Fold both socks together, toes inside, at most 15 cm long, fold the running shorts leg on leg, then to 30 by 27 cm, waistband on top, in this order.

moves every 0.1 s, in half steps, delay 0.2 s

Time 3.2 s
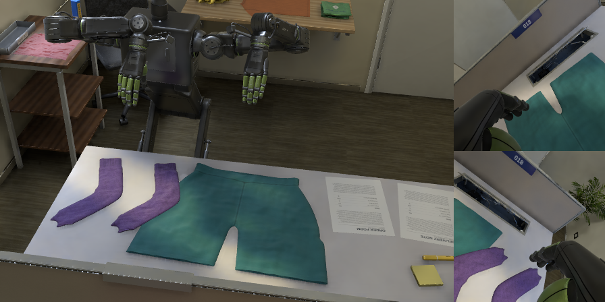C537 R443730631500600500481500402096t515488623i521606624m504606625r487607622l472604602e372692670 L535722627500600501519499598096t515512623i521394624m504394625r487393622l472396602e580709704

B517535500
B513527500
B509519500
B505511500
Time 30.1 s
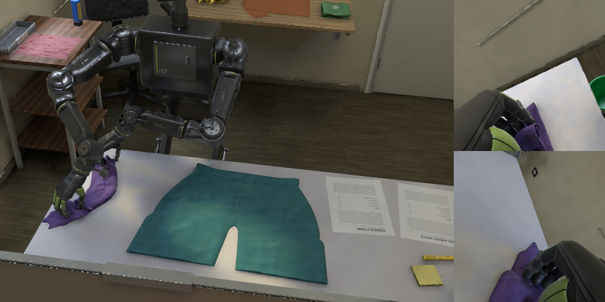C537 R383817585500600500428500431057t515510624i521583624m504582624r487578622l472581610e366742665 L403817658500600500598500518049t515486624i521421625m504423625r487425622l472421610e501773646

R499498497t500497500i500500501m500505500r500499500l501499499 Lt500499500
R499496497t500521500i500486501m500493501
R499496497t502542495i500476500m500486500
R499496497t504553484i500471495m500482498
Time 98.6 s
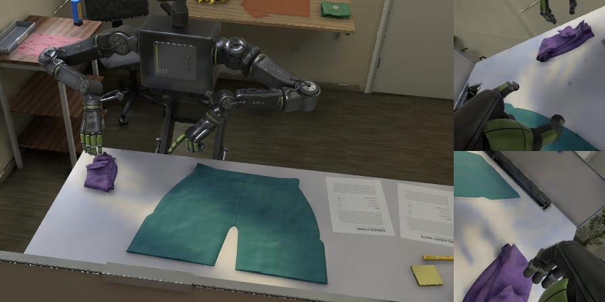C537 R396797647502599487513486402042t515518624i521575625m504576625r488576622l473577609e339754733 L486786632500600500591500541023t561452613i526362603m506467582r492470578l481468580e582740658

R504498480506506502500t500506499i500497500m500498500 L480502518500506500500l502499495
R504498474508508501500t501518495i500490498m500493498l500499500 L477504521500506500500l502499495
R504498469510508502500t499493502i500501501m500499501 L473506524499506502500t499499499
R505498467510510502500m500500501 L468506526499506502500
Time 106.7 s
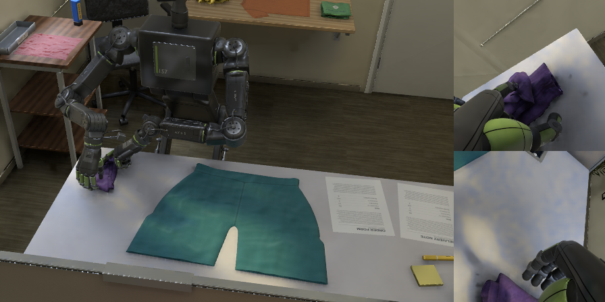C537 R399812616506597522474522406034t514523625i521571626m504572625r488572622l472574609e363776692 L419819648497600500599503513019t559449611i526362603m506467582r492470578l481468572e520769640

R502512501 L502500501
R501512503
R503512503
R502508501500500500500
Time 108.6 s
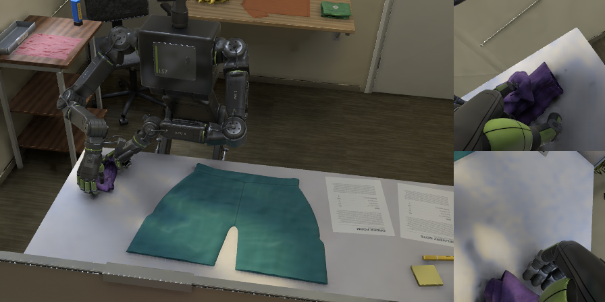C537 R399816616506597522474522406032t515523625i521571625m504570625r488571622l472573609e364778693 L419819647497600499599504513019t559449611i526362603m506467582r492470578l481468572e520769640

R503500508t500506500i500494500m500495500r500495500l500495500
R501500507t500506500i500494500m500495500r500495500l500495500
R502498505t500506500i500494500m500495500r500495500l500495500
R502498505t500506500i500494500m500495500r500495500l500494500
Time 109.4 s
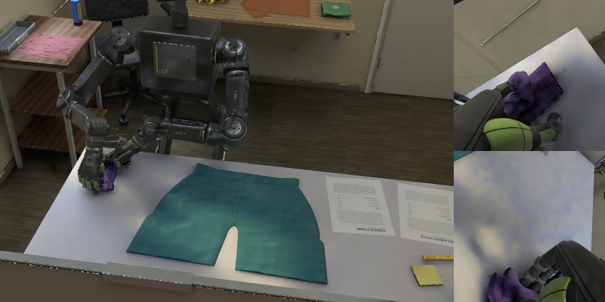C537 R400816618506597522474523406007t515535625i521557626m504557626r488557622l472558609e363778694 L419819647497600500599504513019t559449611i526362603m506467582r492470578l481468572e520769640

R501500507t500503499i500491498m500493499r500494500l501494500
R503500508i500494498m500492499r500494500l501494500
R504500506t501516496i499491497m501495498r500495499
R502500505t503536485i497482492m501492494
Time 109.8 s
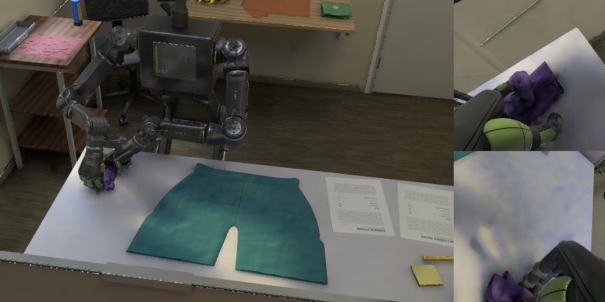C537 R400816619506597522474522406004t515533626i522552626m503551627r487549622l472550610e363778695 L419819647497600500599503513019t559449611i526362603m506467582r492470578l481468572e520769640

Rt507551471i496473486m501487491
Rt508554465i495469483m501484490r500499500
hold
hold
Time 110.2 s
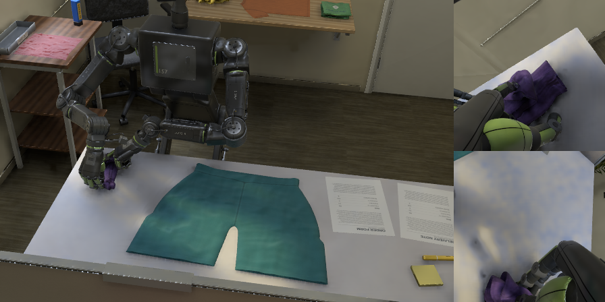C537 R400816619506597522474523406002t516536626i522553626m508554626r487548622l473549610e363778695 L419819648497600499599503513019t559449611i526362603m506467582r492470578l481468572e520769640

hold
hold
R501494503499500497500
R500490504495498496500
R502486505493498495500
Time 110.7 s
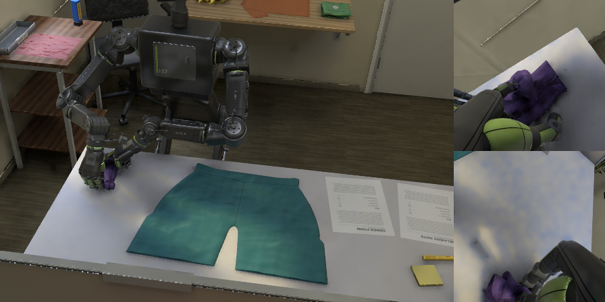C537 R400816619506597522474523406002t516537625i521553627m506554627r487548622l473549610e362778695 L419819647497600500599504513019t559449611i526362603m506467582r492470578l481468572e520769640

R501482507493498495500
R499480508493498495500
R501480509494496493500
R501480509492496493500
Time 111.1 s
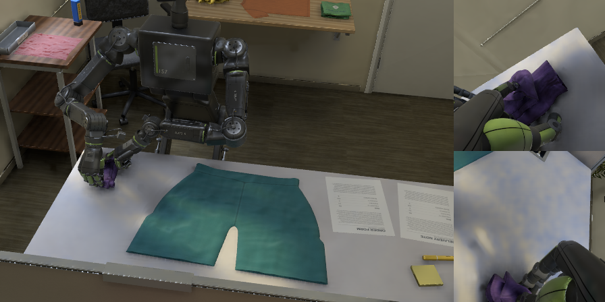C537 R400813620510598517477519405002t516537625i521554627m506554627r487548622l473549610e360778699 L419819648497600500599504513019t559449611i526362603m506467582r492470578l481468572e520769640

R500478511492496493500e491500522
R499480513492496493500
R497480512490496494500
R499480513490494494500
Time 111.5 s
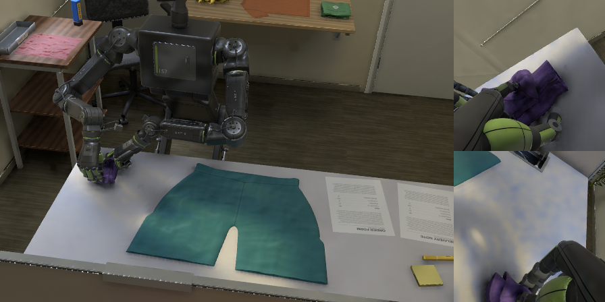C537 R399809623515598511481513403002t516537625i521554627m506554627r487548622l473549610e357777703 L419819647497600500599504513019t559449611i526362603m506467582r492470578l481468572e520769640

R500480515490492492500
R500482517490492492500
R497482518490492494500
R497482523490490494500
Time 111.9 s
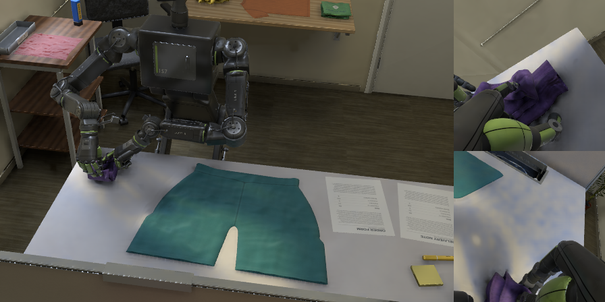C537 R399805625520598505487507401002t516537625i521554627m506554627r487548622l473549610e353775710 L419819647497600500599503513019t559449611i526362603m506467582r492470578l481468572e520769640

R498482525490488492500
R498480525490488492500i496467482
R498482527490488494500
R497484529490488494500
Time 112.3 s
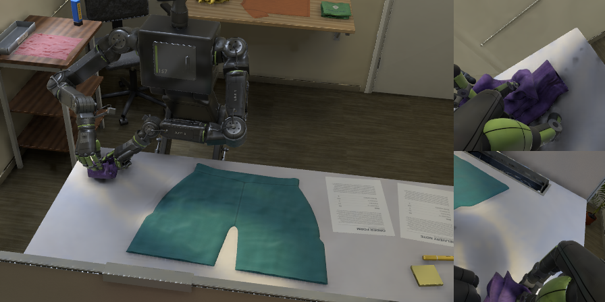C537 R398801630525597499495500400002t516537625i521554627m506554627r487548622l473549610e348771718 L419819648497600500599503513019t559449611i526362603m506467582r492470578l481468572e520769640

R497486529490488494500
R497488529490488494500
R496490531490486494500
R495494528489486496500
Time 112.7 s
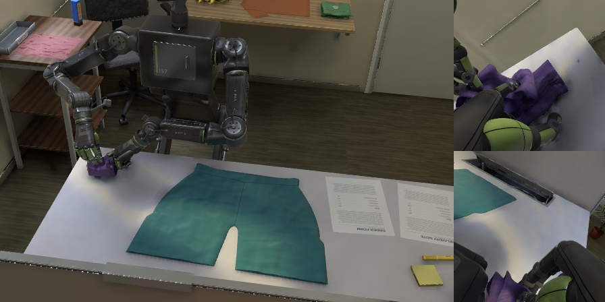C537 R398799637530595493506491401002t517537625i522554627m506554627r487548622l473549610e343764728 L419819648497600500599504513019t559449611i526362603m506467582r492470578l481468572e520769640

R498496527488488497500
R498498527487488499500
R498500527489488500500
R498502527488488502500
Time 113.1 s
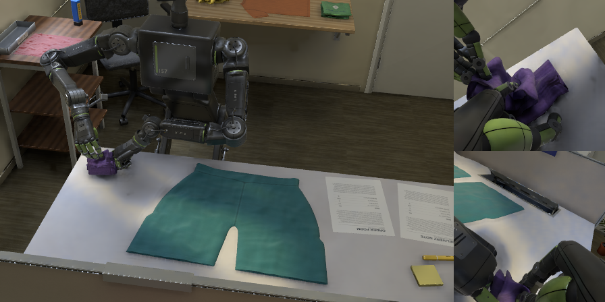C537 R397798642533594488515482403001t517537625i522554627m506554627r487548622l473549610e339753736 L419819648497600500599504513019t559449611i526362603m506467582r492470578l481468572e520769640

R498502527486488503500
R498504525486490503500e491454518
R500506526488490504500e494462515
R499506523490492504500e496468509
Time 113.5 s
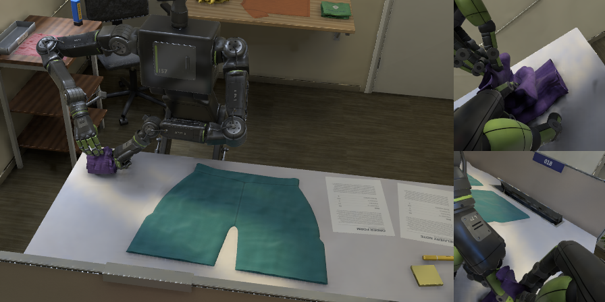C537 R396799647532593481524473407001t517538625i522554627m506554627r487548622l473549610e336743741 L419819648497600499599503513019t559449611i526362603m506467582r492470578l481468572e520769640

R500506522490494503500e497474512
R503506520490496503500e502490516
R503506519491498505500e506504522
R502508516491498505500e510518528
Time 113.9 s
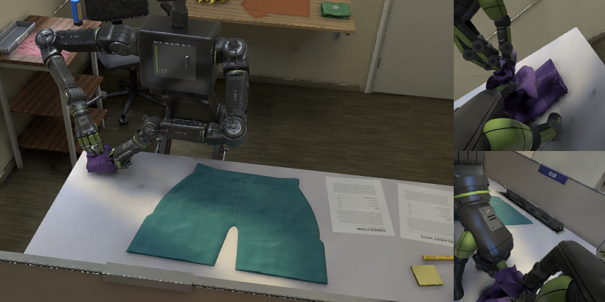C537 R396801651531592476529467410001t518538625i522554627m506554627r487547622l473549610e336738744 L419819647497600499599503513019t559449611i526362603m506467582r492470578l481468572e520769640

R501510513493500508500e512524529
R500512511493502508500
R501510509493502506500
R503510510493502506500
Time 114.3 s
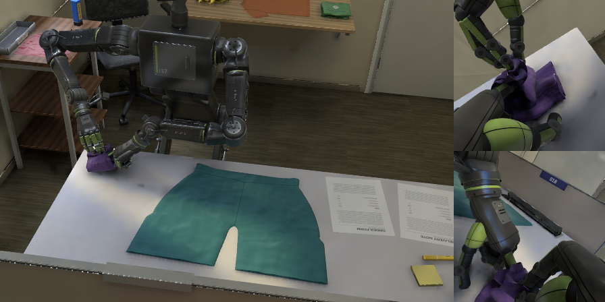C537 R395803654526592470530463412001t518538625i522554627m506554627r487547622l473549610e339743750 L419819648497600499599503513019t559449611i526362603m506467582r492470578l481468572e520769640

R503508508495502507500
R502504505
hold
hold
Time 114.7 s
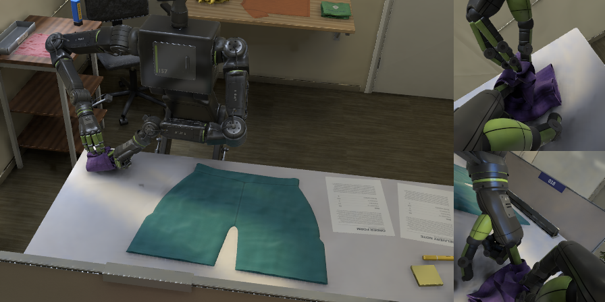C537 R395805655523592467530461413001t518538625i522554627m506554627r487547622l473549610e342748755 L419819648497600499599503513019t559449611i526362603m506467582r492470578l481468572e520769640

hold
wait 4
L506494502
L510490502
L513488501
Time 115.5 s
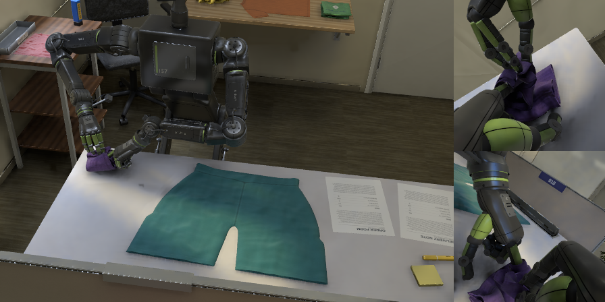C537 R395805655523592467530461413001t518538625i522554627m506554627r487547622l473549610e342747754 L419819648497600499599503513019t559449611i526362603m506467582r492470578l481468572e521769640

L514488502
L518488503
L520488504
L520486504
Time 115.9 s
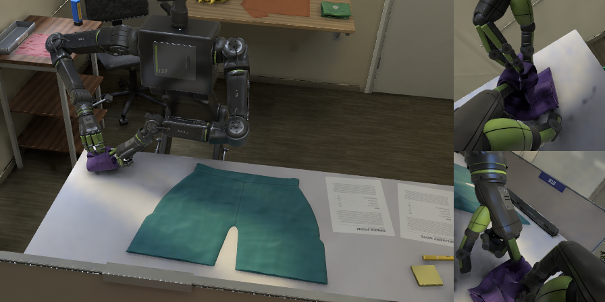C537 R395805655523592467530461413001t518538625i522554627m506554627r487547622l473549610e342747754 L422817648497600499599503513019t559449611i526362603m506467582r492470578l481468572e523768639

L523486503
L525486503
L526488504e522486494
L526486504e522486494
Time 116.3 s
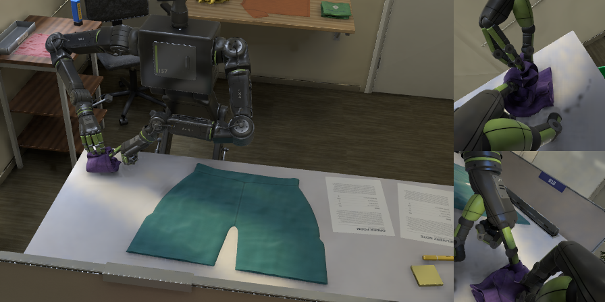C537 R395805655523592467530461413001t518538625i522554627m506554627r487547622l473549610e342747754 L427814649496600499599504513019t559449611i526362603m506467582r492470578l481468572e528767639

L526486504
L526486504
L529484503
L529484503
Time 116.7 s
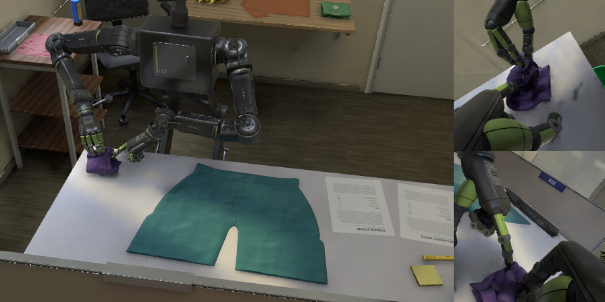C537 R395805655523592467530461413001t518538625i522554627m506554627r487547622l473549610e341747754 L432811649496600499599504513019t559449611i526362603m506467582r492470578l481468572e533764638

L526484504
L526484504
L526484504
L526486504
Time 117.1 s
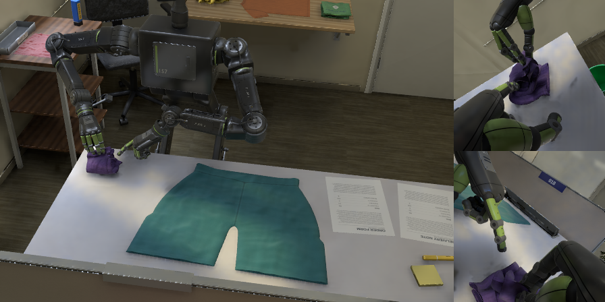C537 R395805655523592467530461413001t518538625i522554627m506554627r487547622l473549610e341747754 L438808650496600499599504513019t559449611i526362603m506467582r492470578l481468572e539762638

L526486504
L525486503
L523488503
L523488503
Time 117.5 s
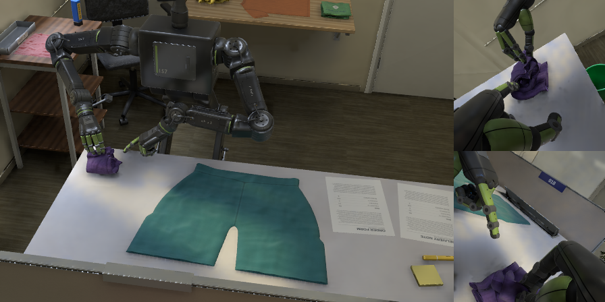C537 R395805655523592467530461413001t518538625i522554627m506554627r487547622l473549610e341747754 L443805651496600499599504513019t559449611i526362603m506467582r492470578l481468572e544760639

L520488504
L518488503
L516490502
L514492502
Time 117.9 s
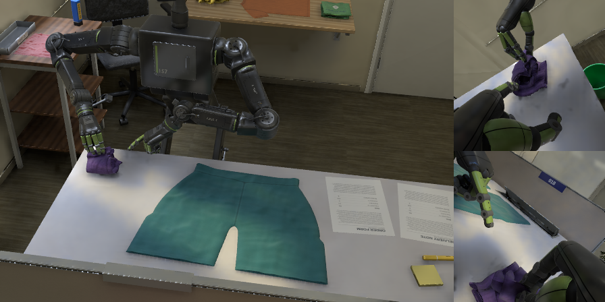C537 R395805655523592467530461413001t518538625i522554627m506554627r487547622l473549610e341747754 L448802652496600499599504513019t559449611i526362603m506467582r492470578l481468572e548759640

L512492503
L508494501
L504498500
hold
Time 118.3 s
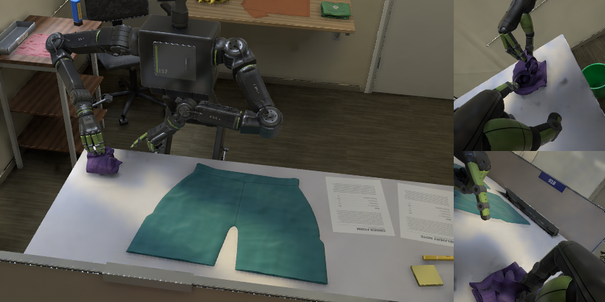C537 R395805655523592467530461413001t518538625i522554627m506554627r487547622l473549610e341747754 L450801652497600499599504513019t559449611i526362603m506467582r492470578l481468572e550758640

hold
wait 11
R506500502499502502500
R507502505
R508502507499504504500
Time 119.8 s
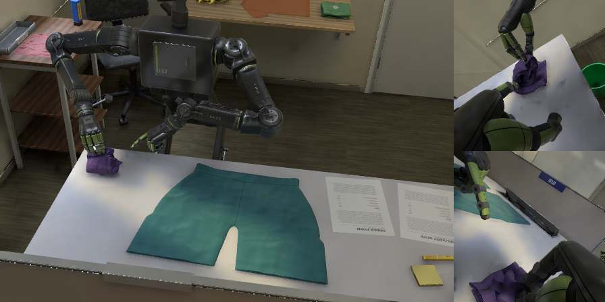C537 R396805655522592467530461413001t518538625i522554627m506554627r487547622l473549610e342748755 L450801652497600499599503513019t559449611i526362603m506467582r492470578l481468572e550758640

R509504510499506504500
R510506508499508504500
R510506508499508504500
R508506507498508506500
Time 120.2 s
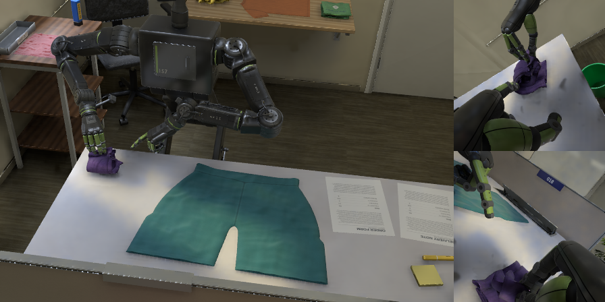C537 R397807657518592465527461412001t518538625i522554627m506554627r487547622l473549610e347755760 L450801652497600499599503513019t559449611i526362603m506467582r492470578l481468572e550758640

R509508506500508506500
R509510506500508504500
R507510505500508504500
R507508503500508504500
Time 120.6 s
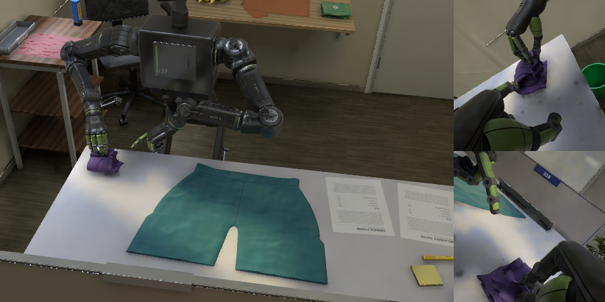C537 R398809658513592464523462411001t517538625i522554627m506554627r487547622l473549610e353762765 L450801652497600499599503513019t559449611i526362603m506467582r492470578l481468572e550758640

R507508503500508504500
R506508502501506503500e530524512
R504506501e526520510
R502504501499502502500e515512506
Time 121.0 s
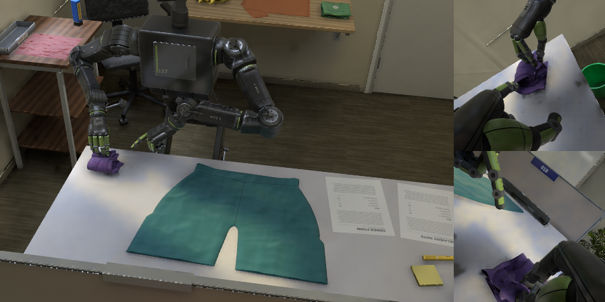C537 R399811659508593463519463409001t517538625i522554627m506554627r487547622l473549610e360768768 L450801652497600499599504513019t559449611i526362603m506467582r492470578l481468572e550758640

Re504504501
hold
hold
hold
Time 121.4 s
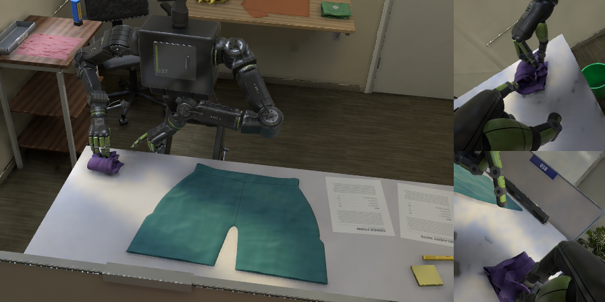C537 R399811659507593463519462409001t517538625i522554627m506554627r487547622l473549610e362770769 L450801652497600499599503513019t559449611i526362603m506467582r492470578l481468572e550758640

hold
R501500498
R499500497
hold
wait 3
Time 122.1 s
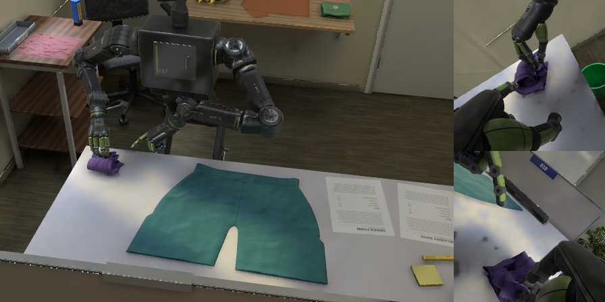C537 R399812659507593463519462409001t517538625i522554627m506554627r487547622l473549610e362770768 L450801652497600499599503513019t559449611i526362603m506467582r492470578l481468572e550758640

R501498503504500501500t505546472i496471485m499486492r500502500l499503500
R500500504506500500500t501523489i498490495m498500497r499512501l496512501
R500500504506500500500t498491499i499512499m499514499r499522501l497523501
R500500504507500503500t498479500i499519498m500518499r500522501l501525499
R500498504507500503500t498476500i500520498m500519499r501512499l503515499
R500498504506500500500t499486500i500512499m500510500r501508499l502507499
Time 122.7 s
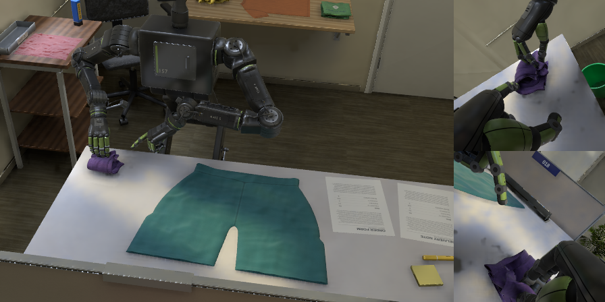C537 R399812660507594467519466408011t516536624i521561626m504563625r486564623l469566611e360769767 L450801652497600499599503513019t559449611i526362603m506467582r492470578l481468572e550758640

R500500504506500500500t500496500i500503500m500503500l501502500
R500500504506500500500t500501500
R500498504506500500500
R500498504506500502500
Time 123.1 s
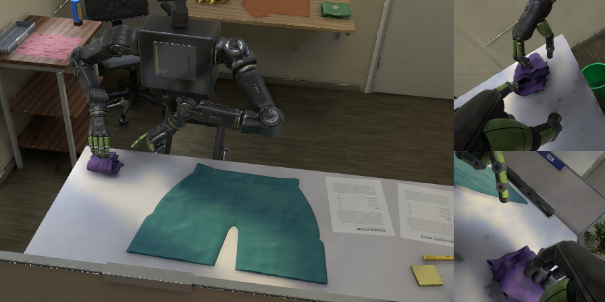C537 R398812661506596472519471406044t515517624i521576625m504576625r487575622l472577610e358768766 L450801652497600499599503513019t559449611i526362603m506467582r492470578l481468572e550758640

R500500504506500502500
R500500506507500503500
R500498506508500501500
R500498504506500500500
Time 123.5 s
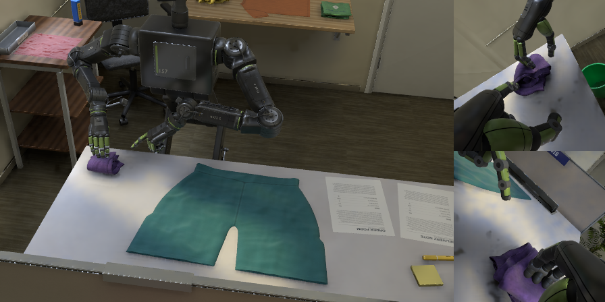C537 R398812662505597476519476405042t515518624i521576625m504576625r487576622l472577610e357767765 L450801652497600499599503513019t559449611i526362603m506467582r492470578l481468572e550758640

hold
hold
hold
hold
